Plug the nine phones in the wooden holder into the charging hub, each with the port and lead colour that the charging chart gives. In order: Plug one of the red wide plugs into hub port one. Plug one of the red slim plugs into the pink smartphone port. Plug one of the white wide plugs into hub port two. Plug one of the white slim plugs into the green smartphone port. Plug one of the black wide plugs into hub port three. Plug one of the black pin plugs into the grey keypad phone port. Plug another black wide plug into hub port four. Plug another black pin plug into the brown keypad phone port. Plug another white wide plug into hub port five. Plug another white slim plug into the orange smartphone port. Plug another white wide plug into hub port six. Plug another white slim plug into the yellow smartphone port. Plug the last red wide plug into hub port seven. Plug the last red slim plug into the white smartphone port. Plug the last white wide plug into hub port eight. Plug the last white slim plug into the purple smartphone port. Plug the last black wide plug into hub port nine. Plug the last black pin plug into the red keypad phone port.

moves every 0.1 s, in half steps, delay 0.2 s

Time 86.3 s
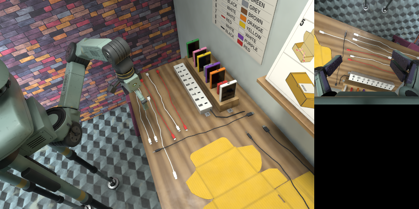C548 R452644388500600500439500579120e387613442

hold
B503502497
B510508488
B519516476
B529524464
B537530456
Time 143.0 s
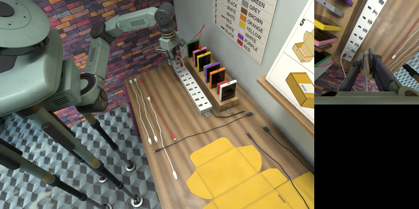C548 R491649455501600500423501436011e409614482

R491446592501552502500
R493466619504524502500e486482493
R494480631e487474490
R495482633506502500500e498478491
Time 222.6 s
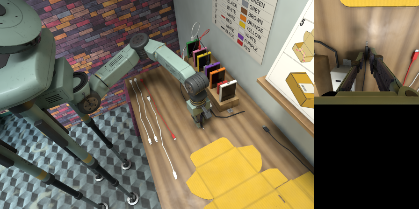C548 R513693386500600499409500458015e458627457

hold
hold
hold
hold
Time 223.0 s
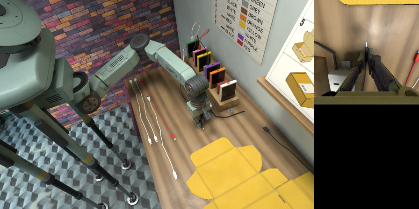C548 R513694386500600499409500458007e458627457

hold
R500474500
R500444500
R501408502
R498388507500496500500
R486384527500476500500
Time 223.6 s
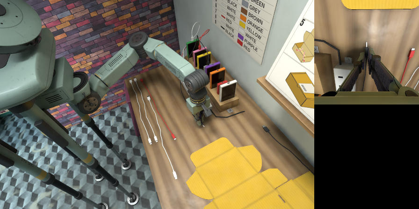C548 R514683386501600499409500458007e457622457

R473402552501454502500
R462442579501432502500
R456480590498418501500e430492560
R452500598498412501500e426514568
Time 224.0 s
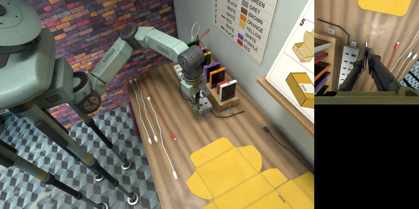C548 R509664396501600500425501434007e447611462

R450502602500410503500e418506561
R451500600500412503500
R452504598501412502500e408490544
R456526590501420502500e424520543
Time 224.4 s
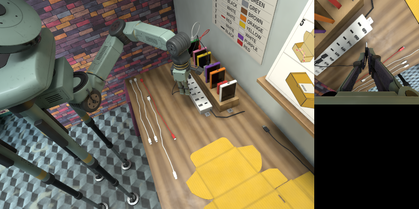C548 R499663417501600499480499402007e430611475

R461552581501428502500e436540542
R476580552498454501500
R490594522500480500500
R497588505501494502500
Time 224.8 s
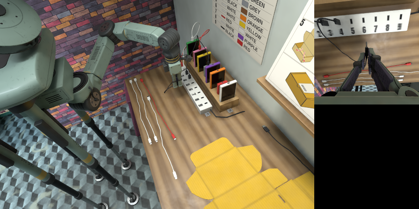C548 R492673433501600499528499404007e417618483

R498564501
R500532500
hold
hold
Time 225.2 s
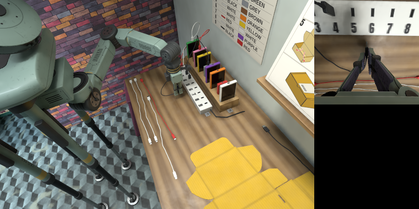C548 R491687433500600500531500405007e417623485

R500500500
hold
R504502502
R514506504
R519508507
R519506507
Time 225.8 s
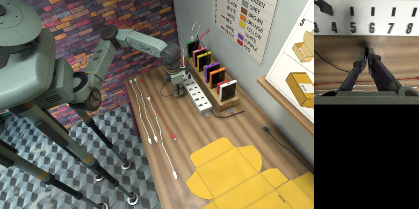C548 R492687434500600500531500405007e418624485

R515498505
R511488504
R511480504
R514478504
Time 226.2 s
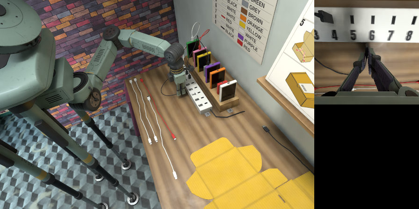C548 R495688435499600499531500405007e420624484

R517480504
R518482506
R519486507
R521488509
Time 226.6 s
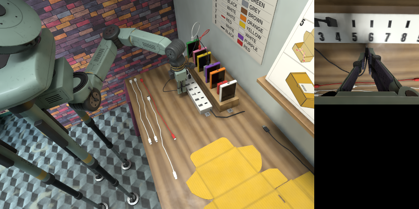C548 R497684435499600499531500405008e421622483

R521490506
R521492506
R517494504
hold
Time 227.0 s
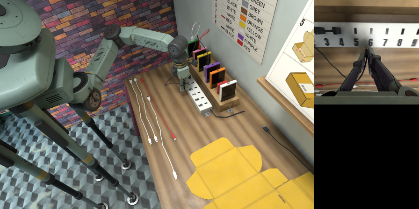C548 R501682436500600499531500405008e423622482

R500490500502502499500
R492474499500506497500
R487456498500522497500
R487444498502546499500
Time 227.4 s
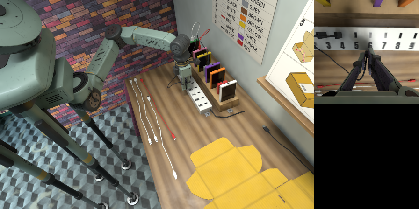C548 R502680437500600500530500405007e423620482

R490438495500568500500
R492436496501580502500
R490432498501588502500
R489430496500588500500
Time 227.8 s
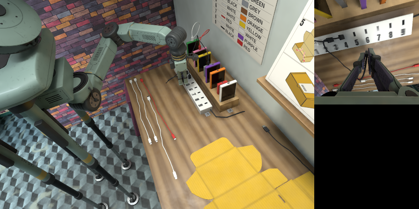C548 R500668436501600500493500400007e422618481

R492430496500590500500
R492432496501590502500e506484492
R489432512501586502500e495470491
R487432540501580502500e485476497
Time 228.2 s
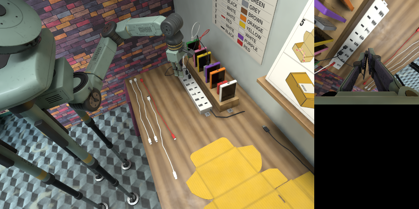C548 R498653435501600500434501425007e423616480

R488440576501564502500e466468500
R491462607501536502500e457476505
R491476628504514502500
R489482635
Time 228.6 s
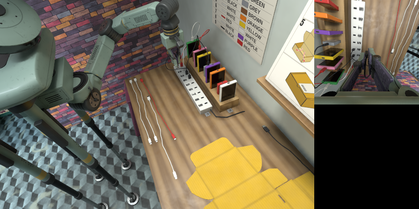C548 R495640446500600500406501466007e416610480

R490484634
R490484634504500502500
R493486634
R496486634506500500500
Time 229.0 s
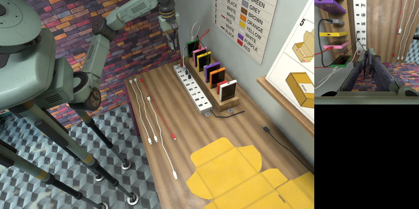C548 R494636474500600501405500470007e411610482

R526494604
R572508554
R610522503506500500500
R622528470
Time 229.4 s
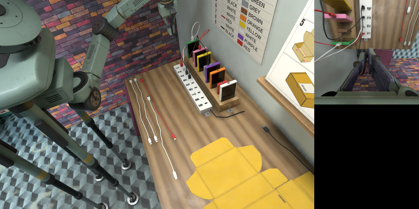C548 R496634498499600502405500470007e419610479

R603524460
R578518465
R549512477
R522506489
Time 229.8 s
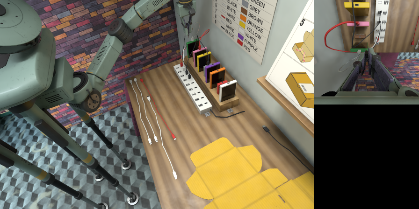C548 R518639493498600504405499470007e440611468

hold
hold
hold
R502500499
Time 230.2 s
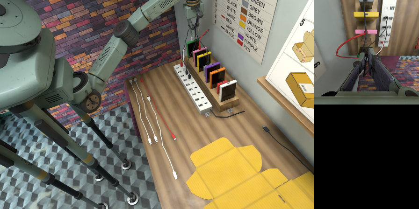C548 R522640491499600505405500470007e442612467

hold
hold
R489516496
R479534491
R483556496
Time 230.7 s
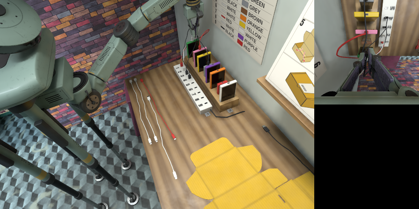C548 R522641490499600505405500470007e441612468

R497568497
R513558502
R521538506498500501500
R515516505
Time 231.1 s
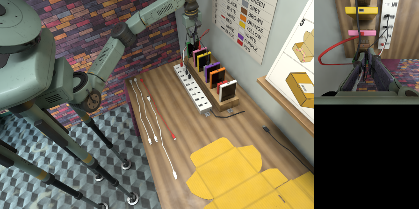C548 R521653490499600505405500470007e436618474

hold
hold
hold
hold
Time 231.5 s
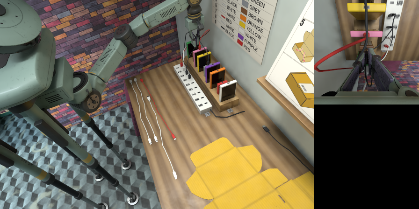C548 R523655491499600505405500470007e438619473

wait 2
R502502499
R503506497497500500500
R503510497
R502510499
R502510499
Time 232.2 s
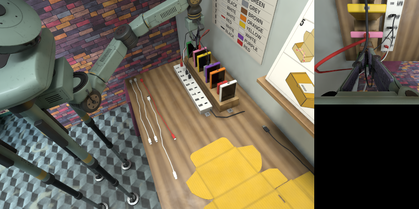C548 R523656490499600503405500470007e439620473

R500510500
R500510500
R500510500
R500512500
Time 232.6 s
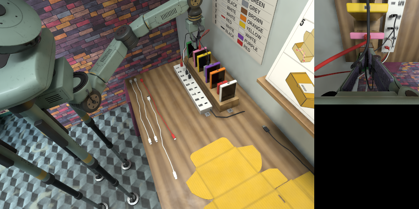C548 R523658490499600503405500470007e438621473

R500514500
R501518502
R501516502
R500518500
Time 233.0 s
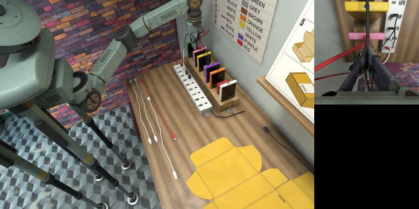C548 R523660490499600503405500470007e438622474

R503522500
R501522502
R501520502
hold
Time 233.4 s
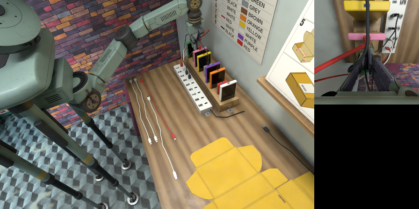C548 R523661490499600503405500470007e438623474

hold
R501508502
R501502502498500501514
hold
hold
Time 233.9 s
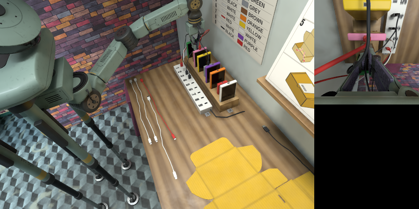C548 R523661490499600503405500470008e438623474

hold
hold
hold
hold
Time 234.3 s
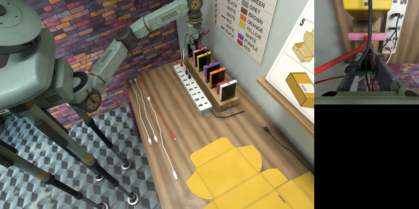C548 R523661490498600503405499470022e438623474

hold
R496474498
R489450496
R474434491
R460436487
R450432485
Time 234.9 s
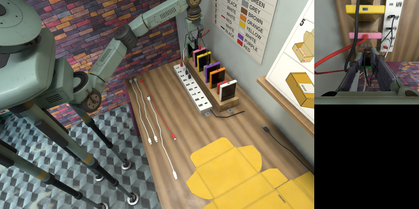C548 R521653489499600503405500470022e437618474

R446432483500498500500
R452438483
R463450487
R478470493
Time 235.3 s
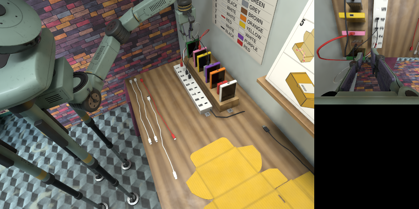C548 R510639486499600504405501469021e427612476

hold
hold
hold
hold
